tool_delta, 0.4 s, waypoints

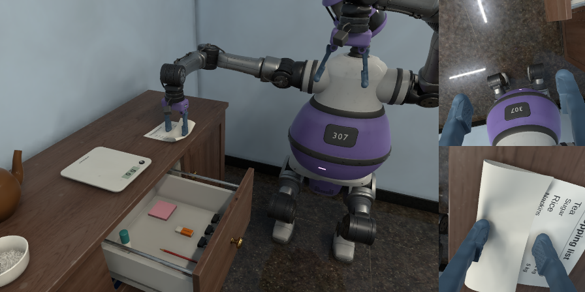R -158 511 957, -2 100 1, -91 -2 42, 54. L 314 243 730, 0 100 0, -93 0 37, 100. Camera 753, 0 52 85, 100 0 0

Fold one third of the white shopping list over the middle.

R501501482499500500501 L501501500500500500500
